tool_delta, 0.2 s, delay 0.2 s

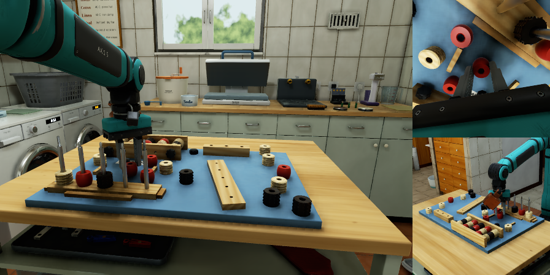R -197 244 637, 0 100 0, -78 0 -62, 31. Camera 1180, 0 26 96, 100 0 0

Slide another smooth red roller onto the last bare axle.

R516509405500500500490
